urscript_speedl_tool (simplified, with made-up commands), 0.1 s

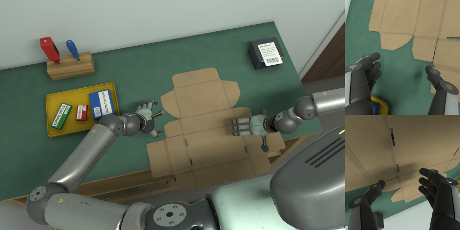R 289 1119 452, -36 88 29, -93 -31 -21, 76, tips 0 -48 145, 23 45 147, 0 45 147, -23 45 147. L -69 1110 485, 32 83 46, 33 36 -87, 101, tips 0 62 145, 23 -57 147, 0 -57 147, -23 -57 147. Base. Camera 2004, 0 91 41, 100 0 0

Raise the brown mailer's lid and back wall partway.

right: speedl(in_tool([0.136, 0.091, -0.019, 0.46, -0.16, -0.19]), a=5)
right: rq_move(104)
right: set_thumb([0.000, 0.000, 0.000])
right: set_index([0.000, 0.000, 0.000])
right: set_middle([0.000, 0.000, 0.000])
right: set_ring([0.000, 0.000, 0.000])
left: speedl(in_tool([0.014, -0.020, 0.000, -0.10, 0.23, -0.43]), a=5)
left: rq_move(53)
left: set_thumb([0.000, -0.012, -0.001])
left: set_index([0.000, 0.000, 0.000])
left: set_middle([0.000, 0.000, 0.000])
left: set_ring([0.000, 0.000, 0.000])
set_base([0.000, 0.000, 0.00])
